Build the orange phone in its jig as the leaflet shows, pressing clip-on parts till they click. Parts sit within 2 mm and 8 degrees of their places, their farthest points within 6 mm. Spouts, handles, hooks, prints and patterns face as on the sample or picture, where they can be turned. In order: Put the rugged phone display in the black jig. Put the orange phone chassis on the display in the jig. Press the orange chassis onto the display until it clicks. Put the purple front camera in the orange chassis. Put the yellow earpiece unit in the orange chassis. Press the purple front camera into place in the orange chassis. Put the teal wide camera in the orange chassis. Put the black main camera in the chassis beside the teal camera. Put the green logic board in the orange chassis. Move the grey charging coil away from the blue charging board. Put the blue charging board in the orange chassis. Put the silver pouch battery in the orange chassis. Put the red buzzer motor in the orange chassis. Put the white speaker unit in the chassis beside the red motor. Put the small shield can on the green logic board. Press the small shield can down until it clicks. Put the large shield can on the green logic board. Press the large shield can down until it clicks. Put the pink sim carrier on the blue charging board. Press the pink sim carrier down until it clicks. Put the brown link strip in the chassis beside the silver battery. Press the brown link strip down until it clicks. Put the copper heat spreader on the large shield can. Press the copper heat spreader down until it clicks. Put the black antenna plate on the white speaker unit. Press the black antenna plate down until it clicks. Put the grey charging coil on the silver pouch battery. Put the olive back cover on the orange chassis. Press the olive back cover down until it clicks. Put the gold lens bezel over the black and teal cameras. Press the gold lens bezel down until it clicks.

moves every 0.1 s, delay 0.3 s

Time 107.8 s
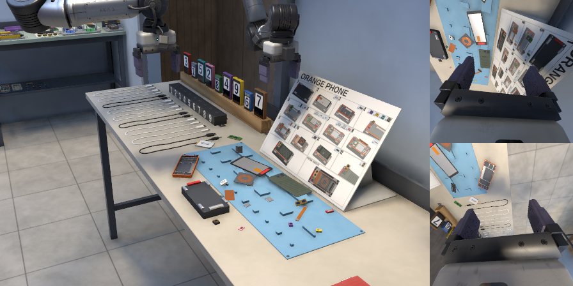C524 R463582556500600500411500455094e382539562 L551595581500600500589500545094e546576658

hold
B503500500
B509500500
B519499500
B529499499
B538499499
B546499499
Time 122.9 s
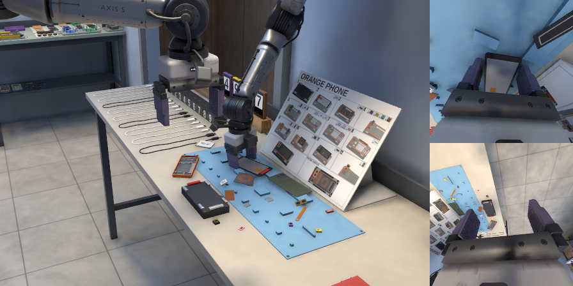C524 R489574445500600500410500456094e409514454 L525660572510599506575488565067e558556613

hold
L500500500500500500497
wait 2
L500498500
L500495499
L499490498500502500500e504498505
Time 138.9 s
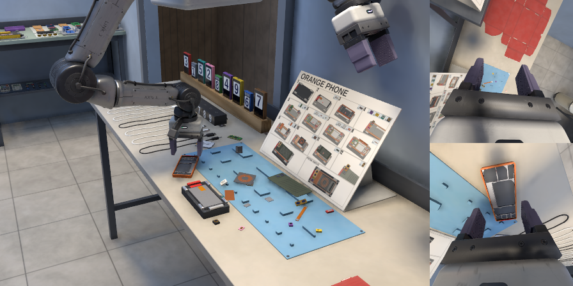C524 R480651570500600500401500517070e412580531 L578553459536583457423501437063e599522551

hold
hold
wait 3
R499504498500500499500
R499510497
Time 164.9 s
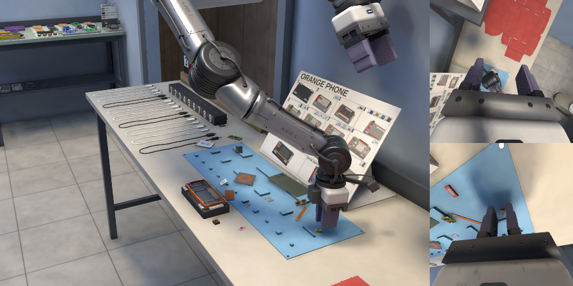C524 R567656480500600500532500405019e501565497 L578553459536583457423501437063e599522551

R497502502500471500500
R497503502500470500500
R497502502500470500500
R498502502500471500500
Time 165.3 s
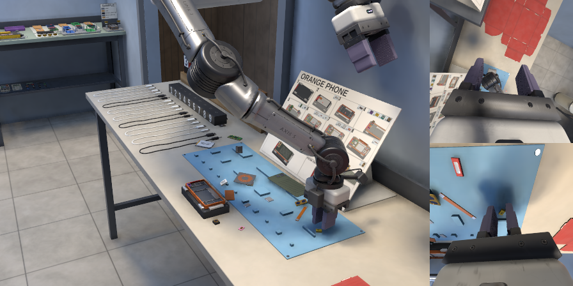C524 R566657481500600500565500424019e500565496 L578553459536583457423501437063e599522551

R497502502500471500500
R497502503500473500500
R498502502500477500500
R499502502500484500500
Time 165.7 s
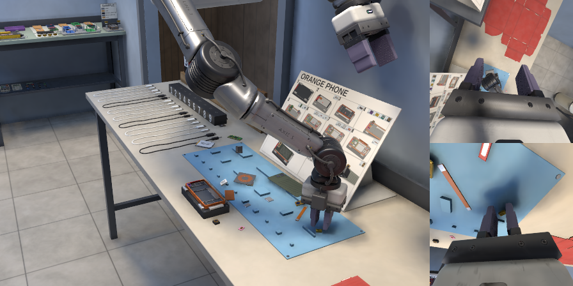C524 R565658482500600500593500464019e500565496 L578553459536583457423501437063e599522551

R500501501500491500500e502497498
R500501501
R500502500
R500504501
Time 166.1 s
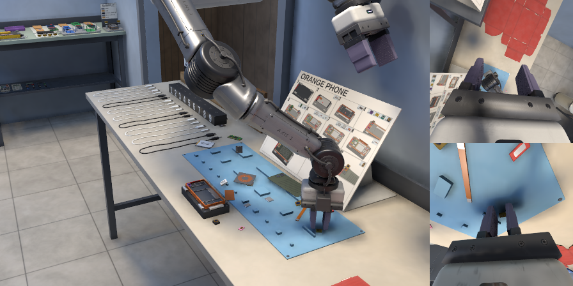C524 R564659483500600500599500488019e500564495 L578553459536583457423501437063e599522551

R499505500
hold
R500501500500500500492
hold
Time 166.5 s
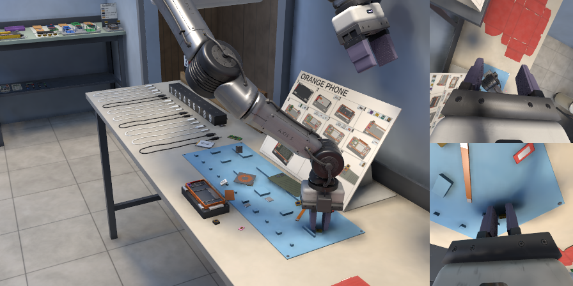C524 R564660483500600500599500489019e501564496 L578553459536583457423501437063e599522551

hold
hold
hold
hold
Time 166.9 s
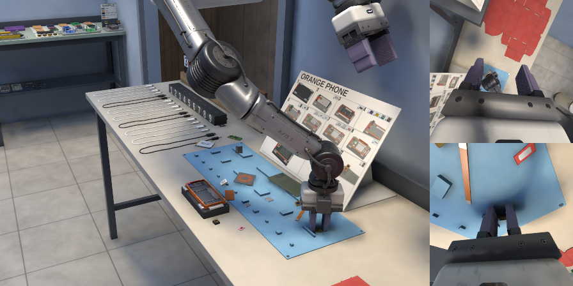C524 R564661483500600500599500489014e501565496 L578553459536583457423501437063e599522551

R500500499500500500497
hold
hold
hold
R500498500
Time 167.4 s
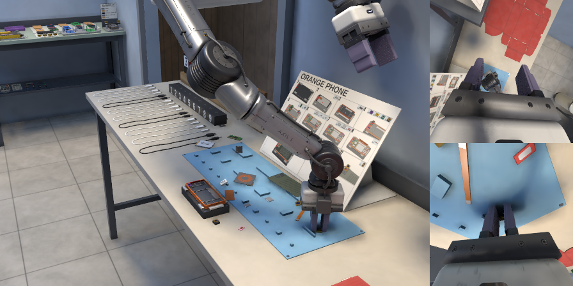C524 R564661483500600500599500489013e501565496 L578553459536583457423501437063e599522551

R499495501
R496490502499501500500
R489485506500504500500
R475482514500510500500
R461481522500515500500
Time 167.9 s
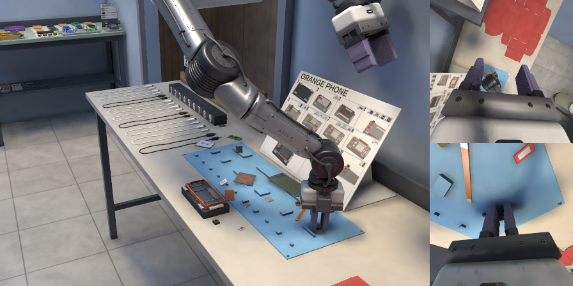C524 R563658484500600500599500488013e499564494 L578553459536583457423501437063e599522551

R451483529500518500500
R447487533501521500500
R445492534501522500500
R445496533501522500500e451504496
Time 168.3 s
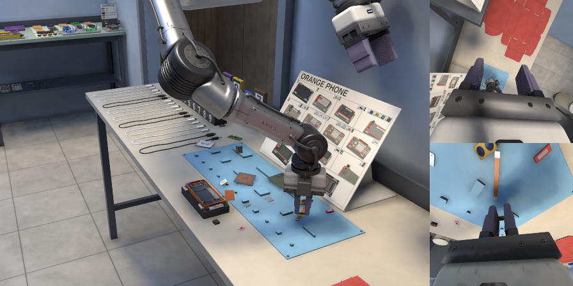C524 R547650494500600499594499466013e480562483 L578553459536583457423501437063e599522551

R445499533500521501500
R445501533500521501500
R445501533501521500500
R445501532501521500500
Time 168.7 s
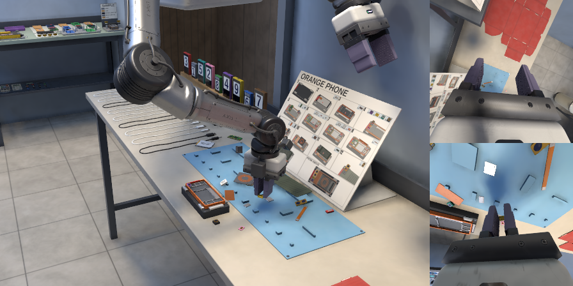C524 R524648509500600499579500439013e459564482 L578553459536583457423501437063e599522551

R447501531500521500500
R451501530500519500500
R460503524500516500500
R470505518500512500500
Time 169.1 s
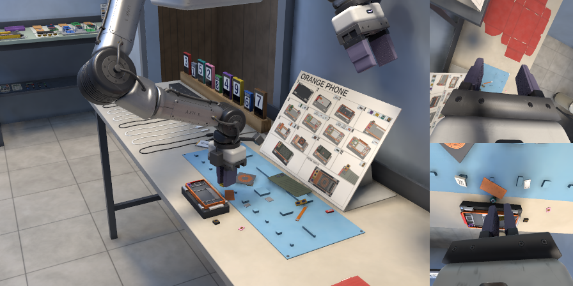C524 R501648523500600500556500417013e439566488 L578553459536583457423501437063e599522551

R482506511500507500500
R491507506500503501500
R497507501
R500505500
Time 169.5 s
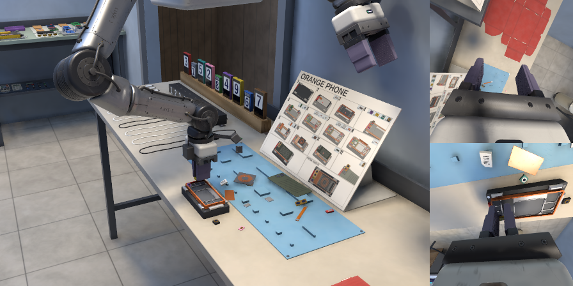C524 R490650530500600500543500410013e428567493 L578553459536583457423501437063e599522551

R500503500
hold
hold
hold
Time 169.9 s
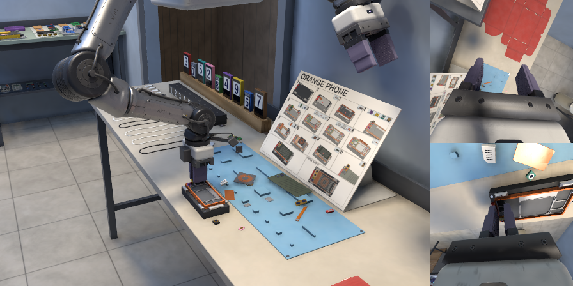C524 R490652530499600500543500410013e428567494 L578553459536583457423501437063e599522551

hold
R500501500
R500502500
R500503500
R500503500
R500503500
hold
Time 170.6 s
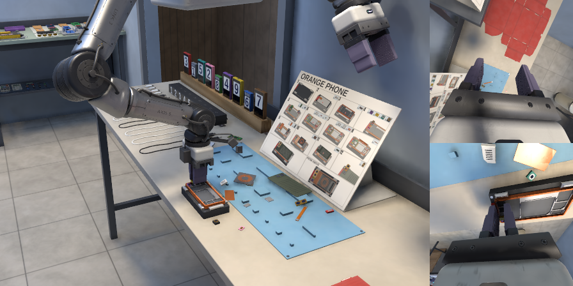C524 R490653530499600500543500410013e428568494 L578553459536583457423501437063e599522551

hold
hold
hold
hold
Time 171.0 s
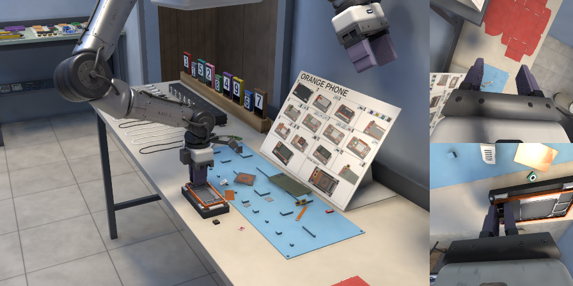C524 R490654530499600500543500410013e428568494 L578553459536583457423501437063e599522551

hold
R500500499
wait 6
R501500500501500499500
R501500500501500498500
Re500497497
R500500500500500499504
